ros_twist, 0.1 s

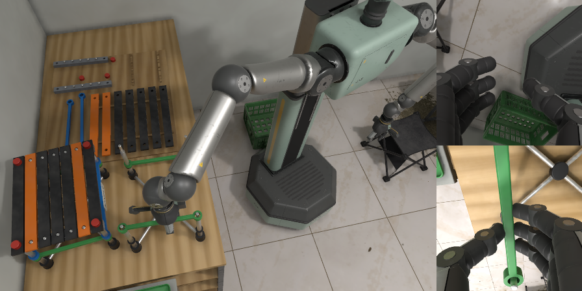R 162 -826 1059, -7 4 -100, -92 39 8, 5, tips 0 -12 144, 23 11 146, 0 11 146, -23 11 146. L 154 354 535, 0 0 -100, 0 -100 0, 30, tips 0 25 145, 23 -23 146, 0 -23 146, -23 -23 146. Base. Camera 550 -905 2050, -45 30 -84, 55 84 0

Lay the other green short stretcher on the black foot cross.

right_twist: {linear: {x: 0.004, y: 0.000, z: -0.037}, angular: {x: 0.00, y: 0.00, z: 0.00}}
right_gripper: {position: 0.000}
right_thumb: {thumb_x: 0.000, thumb_y: 0.000, thumb_z: 0.000}
right_index: {index_x: 0.000, index_y: 0.000, index_z: 0.000}
right_middle: {middle_x: 0.000, middle_y: 0.000, middle_z: 0.000}
right_ring: {ring_x: 0.000, ring_y: 0.000, ring_z: 0.000}
left_twist: {linear: {x: 0.000, y: 0.000, z: 0.000}, angular: {x: 0.00, y: 0.00, z: 0.00}}
left_gripper: {position: 0.030}
left_thumb: {thumb_x: 0.000, thumb_y: 0.000, thumb_z: 0.000}
left_index: {index_x: 0.000, index_y: 0.000, index_z: 0.000}
left_middle: {middle_x: 0.000, middle_y: 0.000, middle_z: 0.000}
left_ring: {ring_x: 0.000, ring_y: 0.000, ring_z: 0.000}
cmd_vel: {linear: {x: 0.000, y: 0.000}, angular: {z: 0.00}}
